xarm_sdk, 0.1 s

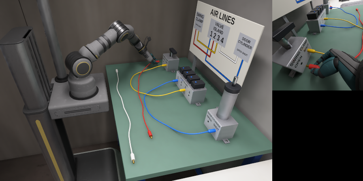R 552 313 46, 74 29 -61, 0 -91 -42, 3, tips 14 28 104, 14 51 106, 6 38 53. Base. Camera 154 -848 655, 17 80 -58, 98 -21 0
arm.set_servo_cartesian([552.3, 313.3, 45.7, -145.4, -41.8, -24.6])
arm.set_gripper_position(35)
arm.move_thumb(13.7, 28.2, 104.3)
arm.move_index(13.8, 50.8, 105.8)
arm.move_middle(5.8, 37.6, 52.8)
base.move(0.0, 0.0, 0.0)

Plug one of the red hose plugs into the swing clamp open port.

arm.set_servo_cartesian([557.5, 313.7, 44.1, -145.2, -41.9, -24.6])
arm.set_gripper_position(0)
arm.move_thumb(14.9, 37.5, 101.4)
arm.move_index(14.9, 41.2, 102.8)
